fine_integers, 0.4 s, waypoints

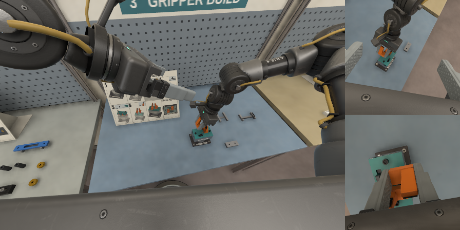R 433 -161 988, -3 24 -97, 99 13 0, 33. L 336 -17 1344, 32 -74 -59, -88 -47 12, 110. Base. Camera 124 -5 1506, 59 -4 -80, -6 -100 0
43306,-16134,98811,-19449,-22140,-2341,3260,33571,-1696,134375,20871,-11703,9672,11000,0,0,0

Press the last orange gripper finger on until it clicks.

42504,-16328,98581,-19475,-22149,-2378,4,33558,-1698,134383,20869,-11707,9682,11000,21,0,0
